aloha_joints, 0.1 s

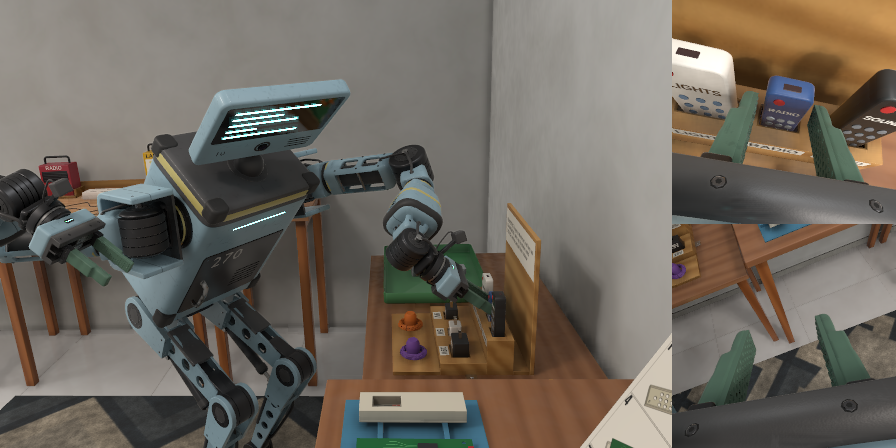R joints 130 131 -57 133 129 -63 -18, 336 -449 320, 73 32 -60, 40 -92 1, 50. L joints 142 17 -117 88 52 -84 -66, 707 168 114, 66 46 -60, 57 -82 -1, 42. Torso joints 192. Base. Camera 1185 -879 643, -62 73 -29, 77 63 -5
[2.480, 0.288, -2.051, 1.537, 0.900, -1.474, -1.150, 0.38, 2.272, 2.287, -1.002, 2.318, 2.244, -1.094, -0.312, 0.46, 0.192, 0.000, 0.000, 0.000]

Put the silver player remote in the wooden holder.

[2.495, 0.290, -2.040, 1.566, 0.911, -1.498, -1.143, 0.38, 2.272, 2.287, -1.002, 2.318, 2.244, -1.094, -0.312, 0.46, 0.192, 0.000, 0.000, 0.000]
